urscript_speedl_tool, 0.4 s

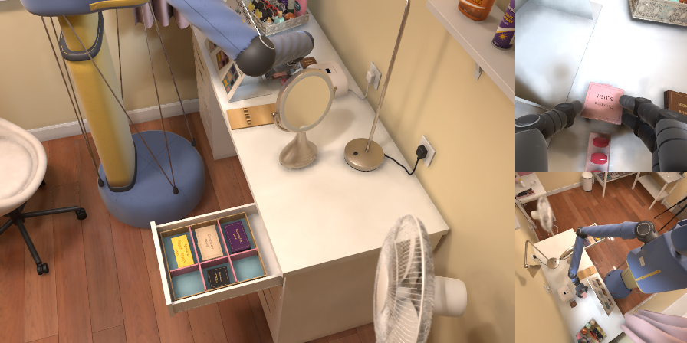R 118 1394 1694, -19 82 54, 89 -10 45, 59, tips 0 -40 176, 15 38 178, -15 44 178. Base. Camera 1558, 1 77 63, 100 -2 0

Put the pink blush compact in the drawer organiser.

speedl(in_tool([0.040, 0.016, -0.144, -0.07, -0.28, -0.31]), a=5)
rq_move(204)
set_thumb([0.000, 0.046, -0.013])
set_index([0.000, -0.038, -0.009])
set_middle([0.000, -0.045, -0.011])
set_base([0.000, 0.000, 0.000])
